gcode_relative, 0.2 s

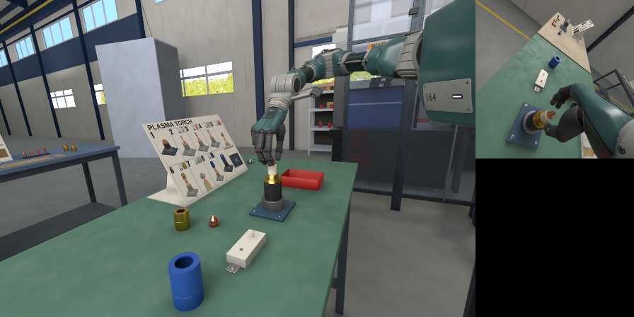R 440 -83 1018, 1 0 -100, 46 89 0, 39, tips 15 20 124, 24 74 125, 6 74 125, -10 40 66, -22 40 59. Base. Camera 395 530 1176, 22 -94 -24, -97 -21 -6

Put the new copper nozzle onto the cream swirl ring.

G91 G1 X2.0 Y1.0 Z18.5 A0.0 B0.0 C0.0 S30.3
M100 (thumb) -0.1 4.5 -0.5
M100 (index) 0.0 -2.2 0.1
M100 (middle) 0.1 -1.1 0.1
M100 (little) 0.9 -0.6 0.4
